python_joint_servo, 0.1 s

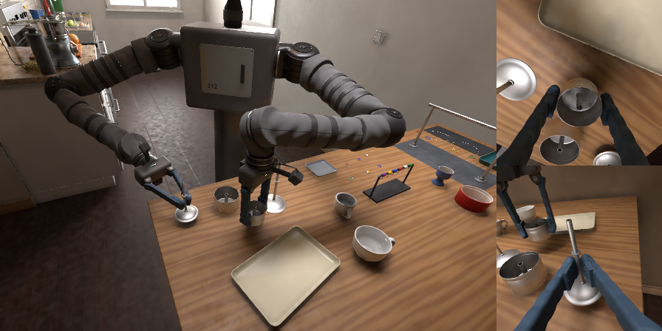R joints 60 56 -96 123 -32 -14 -80, 480 -26 64, 48 84 -26, 86 -50 0, 6. L joints 74 42 -77 112 -141 119 -90, 475 169 66, 1 0 -100, 88 -47 1, 58. Camera 946 204 553, -81 -10 -58, -17 98 6
right.servo_j([1.044, 0.974, -1.681, 2.140, -0.558, -0.244, -1.392])
right.gripper.move(0.006)
left.servo_j([1.289, 0.738, -1.338, 1.961, -2.457, 2.076, -1.573])
left.gripper.move(0.058)

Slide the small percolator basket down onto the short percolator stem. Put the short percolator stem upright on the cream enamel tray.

right.servo_j([1.205, 0.932, -1.782, 2.173, -0.410, -0.319, -1.403])
right.gripper.move(0.000)
left.servo_j([1.411, 0.704, -1.290, 1.943, -2.422, 2.235, -1.501])
left.gripper.move(0.052)
